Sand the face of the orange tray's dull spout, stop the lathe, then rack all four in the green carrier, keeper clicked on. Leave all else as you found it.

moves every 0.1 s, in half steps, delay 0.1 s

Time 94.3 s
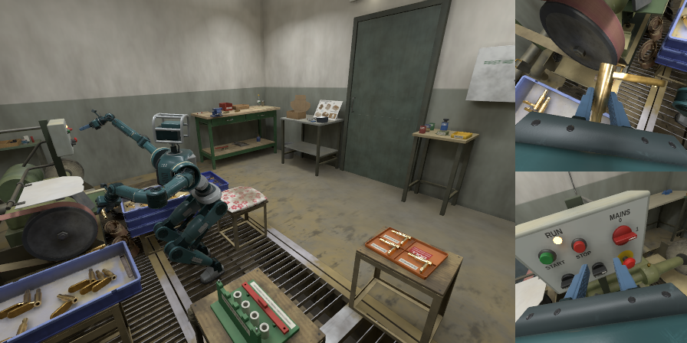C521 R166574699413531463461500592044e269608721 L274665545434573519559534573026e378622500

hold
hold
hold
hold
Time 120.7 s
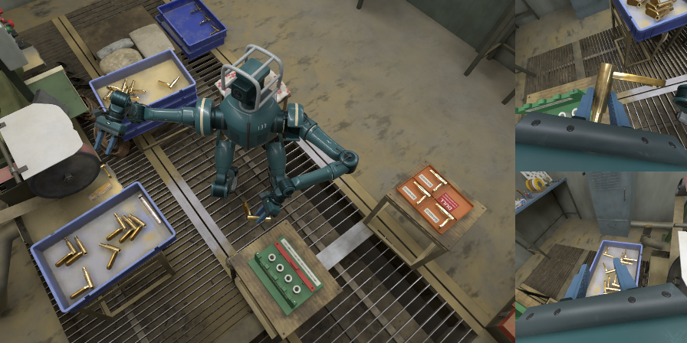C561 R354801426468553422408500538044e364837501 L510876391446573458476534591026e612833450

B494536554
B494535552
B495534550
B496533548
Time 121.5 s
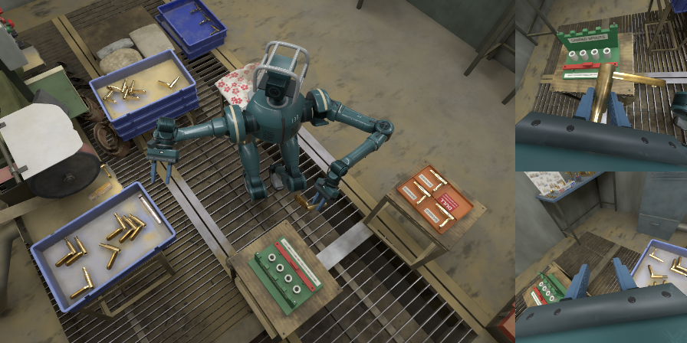C561 R414801395492553415400500510044e401837471 L574876407460573444451534580026e653833492

B496522534
B497520531
B498518528
B498516524
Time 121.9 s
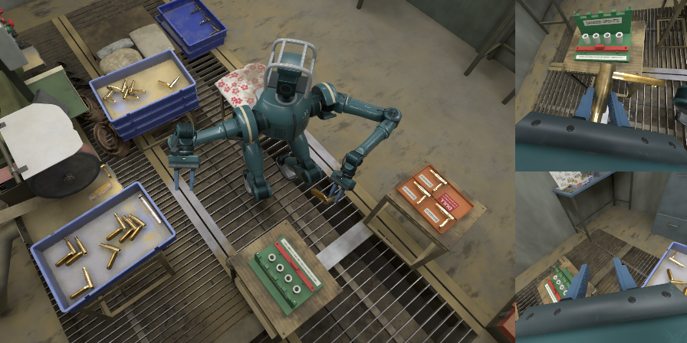C561 R436801389500553415400500500044e415837463 L594876417466573440443534575026e663833508

B498514520
B499511516
B499509512
B500506509
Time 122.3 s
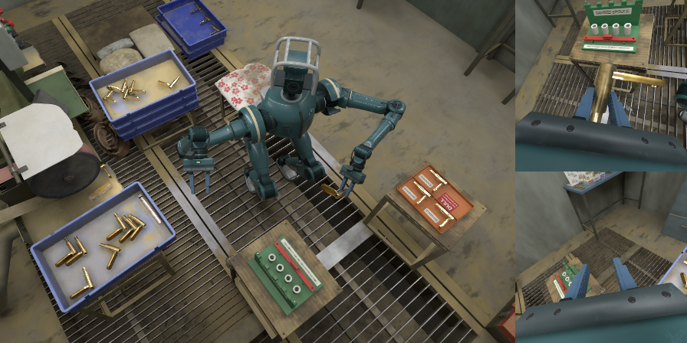C561 R449801387505553415400500494044e423837460 L605876424469573439439534571026e669833518

hold
B501502502
B504505502
B510512503
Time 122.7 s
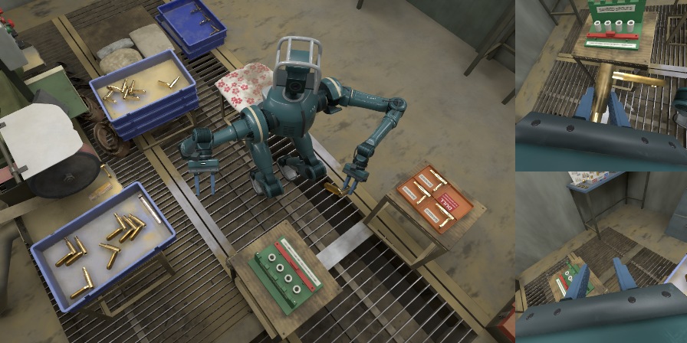C561 R452801386507553415400500493044e425837459 L607876425470573438438534570026e670833519

B517518505
B523524507
B527529509
B529533509
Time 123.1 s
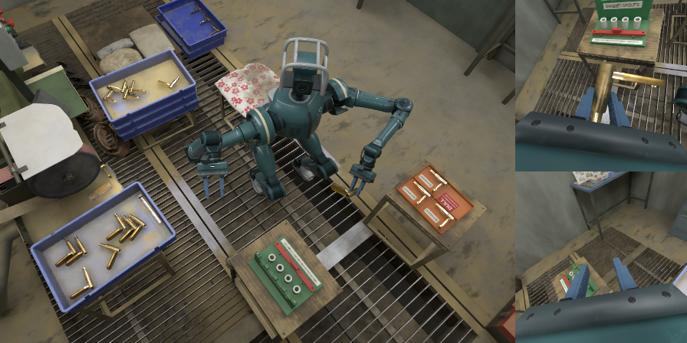C561 R465801381508553415400500491044e439837452 L620876423472573438437534569026e683833518

B531534510
B532535510
B532535510
B531534509
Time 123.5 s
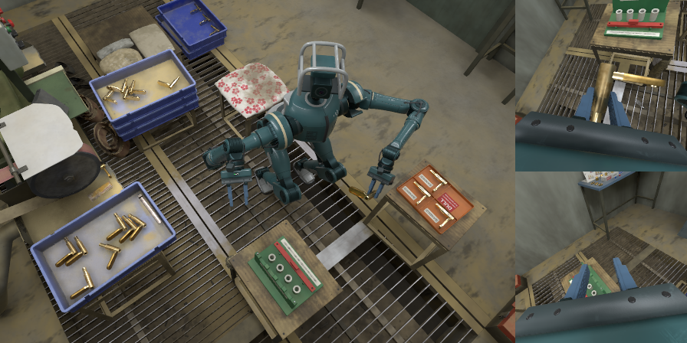C561 R489801373510553416401500488044e461837444 L643876420473573437435534567026e703833517

B528530509
B524526508
B520521506
B515516504
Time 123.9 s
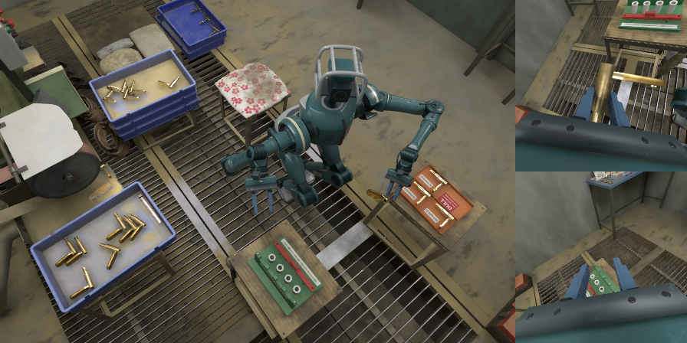C561 R510801367512553416401500485044e478837438 L662876417475573436433534566026e718833516

B509510503
hold
hold
hold
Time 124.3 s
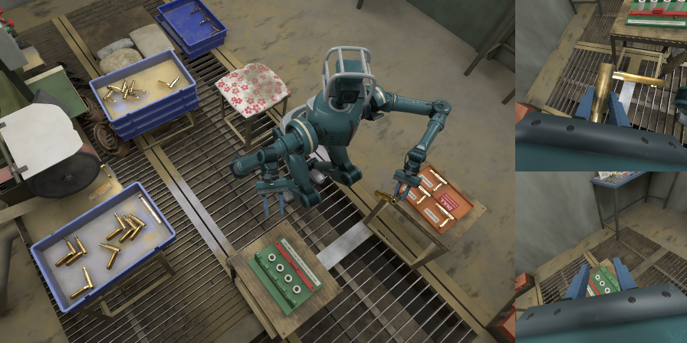C561 R516801366513553416401500485044e482837436 L667876417475573436432534565026e722833516

hold
hold
hold
hold
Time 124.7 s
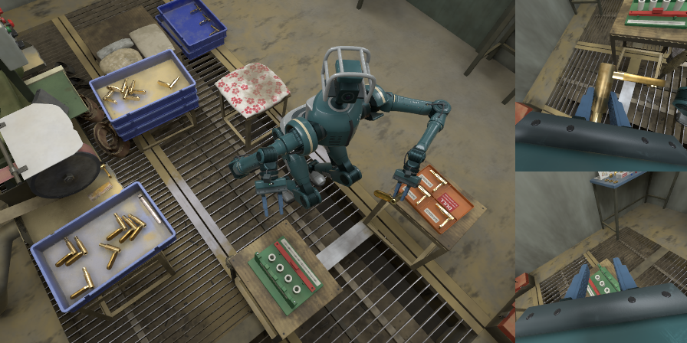C561 R515801366513553416401500485044e482837436 L667876417475573436432534565026e722833516

hold
hold
hold
R500502500
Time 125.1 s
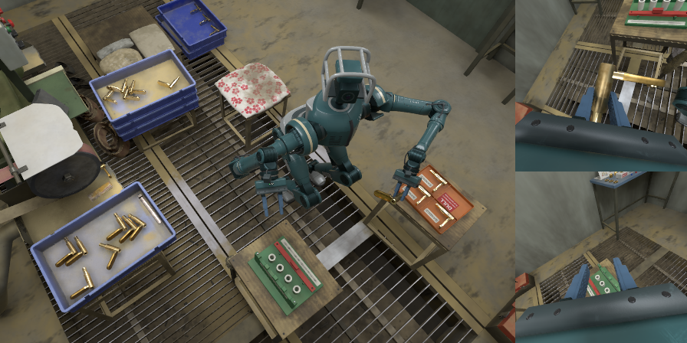C561 R515801366513553416401500485044e482837436 L667876417475573436432534565026e722833516

R499506498501500497500
R501512496504500494500
R501518496506500492500
R502522493508498491500
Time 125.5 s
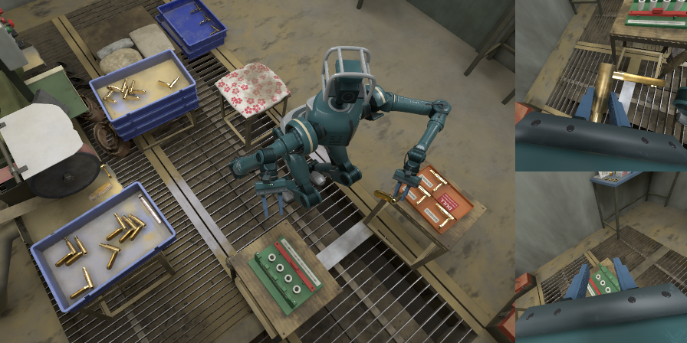C561 R515802365515554417401503485044e482838437 L667876417475573436432534565026e722833516

R504526492509498489500
R503532491512498486500
R505538490513498483500e501520497 Le500500500
R509542489515498481500e503524497
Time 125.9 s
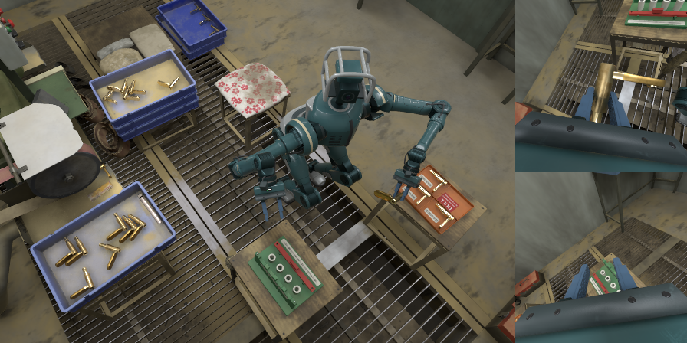C561 R516809363521559422402514484044e482841437 L667876417475573436432534565026e722833516

R515544487516498478500e503524497
R518550486518496477500e502524499
R523554486519496475500e505528496
R528554489521496472500e508530493
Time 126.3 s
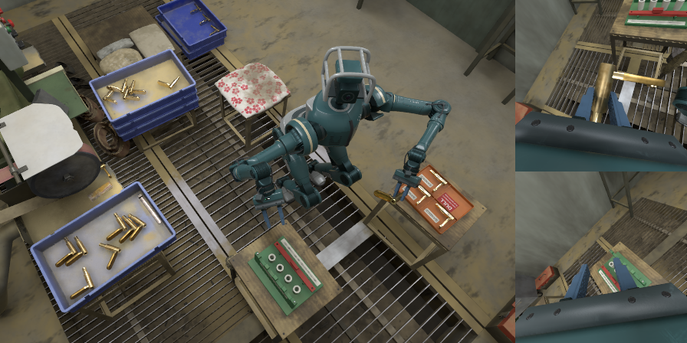C561 R520819361532564430406531485044e483847436 L667876417475573436432534565026e722833516

R534556489522494472500e510532493
R542560488526494471500e511528490
R549560488528492468500e515530487
R558558490528492468500e520534483
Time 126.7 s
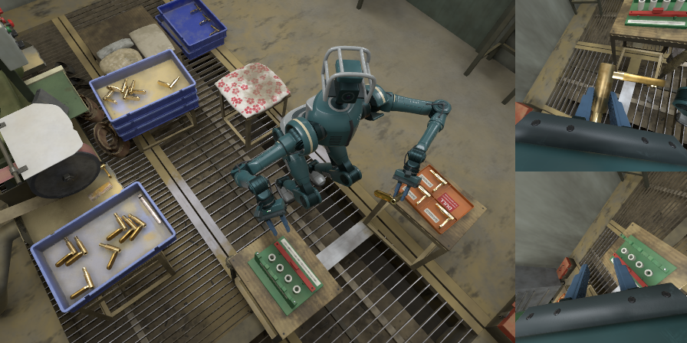C561 R528832358549566443416553489044e485853434 L667876417475573436432534565026e722833516

R567556493529492467500e523532480
R577552496531490467500e526530477
R584548498534488468500e530530476
R591542502534486468500e533528473
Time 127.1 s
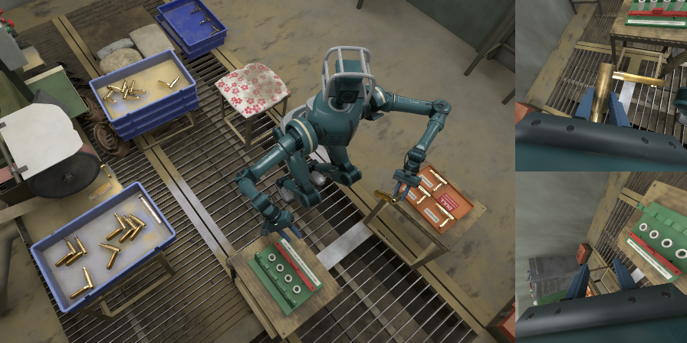C561 R543843357568563463432573499044e491860429 L667876417475573436432534565026e722833516

R599536506536486469500e538526469
R604532511538486473500e542524468
R610524515538484475500e545516464
R614520522539482477500e546512466
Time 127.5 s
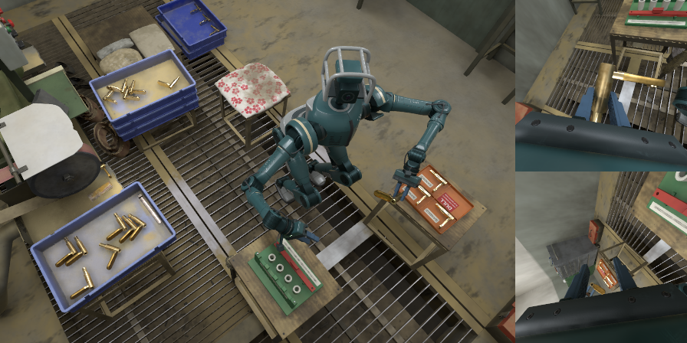C561 R565851358583554487448584515044e499865422 L667876417475573436432534565026e722833516

R615514526542482480500e550508465
R615512532543482484500e554506464
R615510539545482490500e555500463
R615510543549482497500e559494462
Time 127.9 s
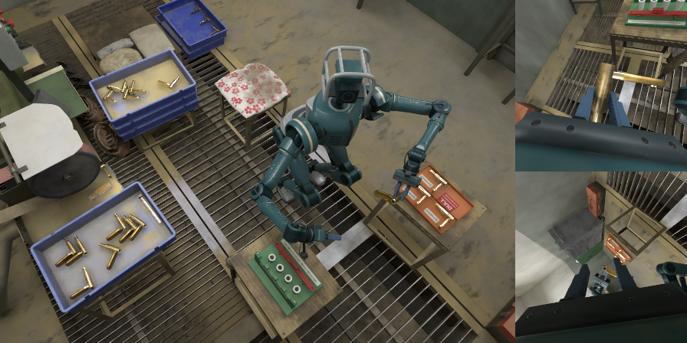C561 R591854365590542514456583535044e511866414 L667876417475573436432534565026e722833516

R612508548551482502500e564490463
R608510554553482508500e567488466
R601510558552482517500e567480468
R595512560550482524500e568472470
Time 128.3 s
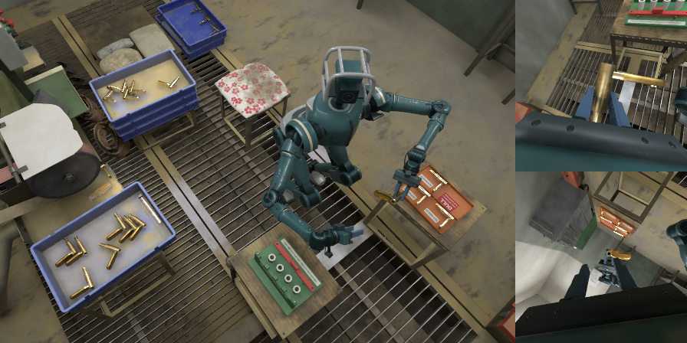C561 R614856376584535541446562557044e525862407 L667875417475573436432534565026e722833516

R589510562547484527500e569468472
R582510560542486533500e567466479
R573508556537488536500e567460480
R565508553533492538500e562456484
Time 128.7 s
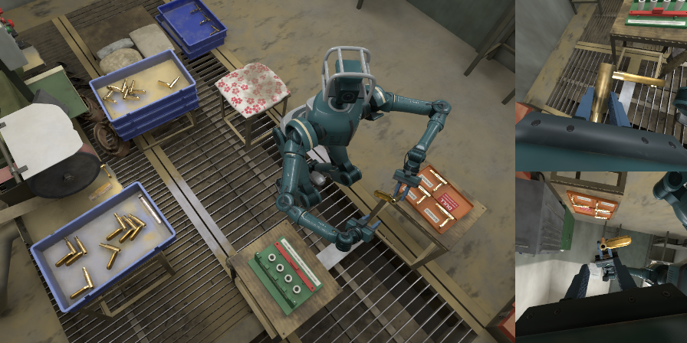C561 R633858389570535562429527565044e540855401 L667876417475573436432534565026e722833516

R558508549527494539500e558456490
R550508543524496541500e558452492
R543506537520500542500e553450495
R537506530513504542500e546452500
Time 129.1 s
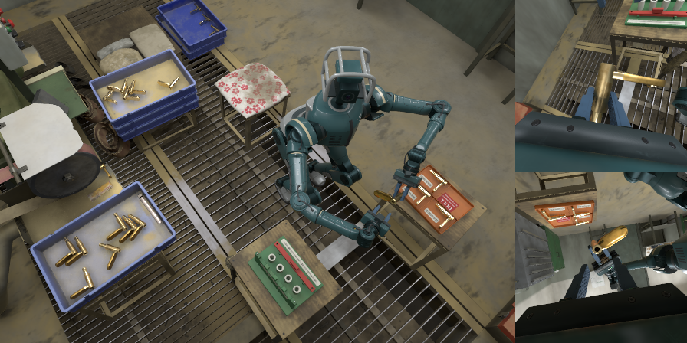C561 R645860398556540572424491564044e553845400 L667876417475573436432534565026e722833516

R531504524511504541500e545452502
R525504519508506537500e542450505
R521504512505508536500e540456506
R518500509502510533500e534456508
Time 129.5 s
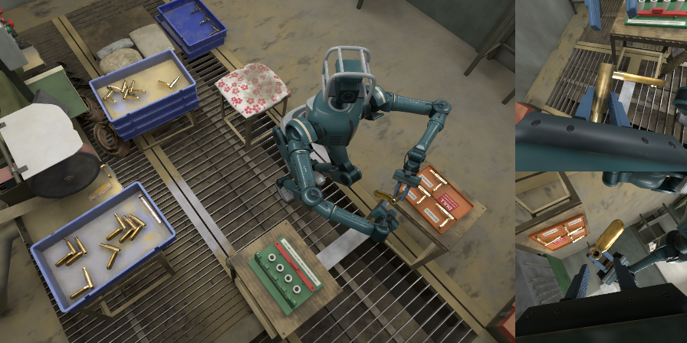C561 R651861403545550574433465565044e562835401 L667876417475573436432534565026e722833516

R516498505502512531500e530460509
R513498500500512527500e526462510
R510496499499510523500e525460513
R508496498497510522500
